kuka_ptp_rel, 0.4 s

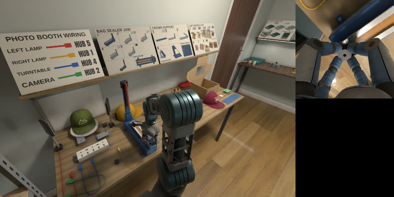R joints 87 -52 0 132 0 48 66, 294 -318 105, 0 0 -100, -17 -99 0, 23, tips 0 -21 157, 21 0 157, 0 21 157, -20 0 157. Torso joints 538. Base. Head -52 33. Camera -6 92 750, 51 -66 -55, -79 -61 0

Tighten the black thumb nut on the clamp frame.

PTP_REL {A1 -6.58, A2 9.63, A3 -3.01, A4 3.33, A5 0.04, A6 -0.34, A7 47.40}
GRIP(8.1)
